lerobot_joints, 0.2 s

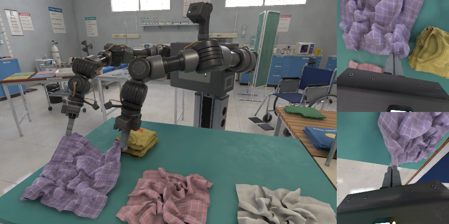R joints 96 13 -112 47 -55 6 -22, 785 -203 898, 44 8 -90, 41 87 28, 2. L joints 99 2 -113 56 -60 17 79, 693 51 899, 20 -19 -96, -93 -34 -12, 1. Torso joints 675. Base. Camera 1061 580 1277, -71 -59 -37, -64 77 0
{"right_j1.pos": 95.8, "right_j2.pos": 12.9, "right_j3.pos": -111.7, "right_j4.pos": 47.4, "right_j5.pos": -54.6, "right_j6.pos": 5.8, "right_j7.pos": -21.6, "right_grip.pos": 2, "left_j1.pos": 99.4, "left_j2.pos": 2.3, "left_j3.pos": -113.0, "left_j4.pos": 55.7, "left_j5.pos": -59.9, "left_j6.pos": 16.9, "left_j7.pos": 78.6, "left_grip.pos": 1, "t1.pos": 675.2, "forward.pos": 0.0, "left.pos": 0.0, "turn_left.pos": 0.0}

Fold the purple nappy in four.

{"right_j1.pos": 96.7, "right_j2.pos": 15.4, "right_j3.pos": -108.0, "right_j4.pos": 49.5, "right_j5.pos": -56.1, "right_j6.pos": 6.1, "right_j7.pos": -16.6, "right_grip.pos": 0, "left_j1.pos": 101.0, "left_j2.pos": 4.6, "left_j3.pos": -111.4, "left_j4.pos": 58.7, "left_j5.pos": -59.7, "left_j6.pos": 16.1, "left_j7.pos": 78.4, "left_grip.pos": 0, "t1.pos": 675.2, "forward.pos": -0.1, "left.pos": 0.0, "turn_left.pos": 0.0}
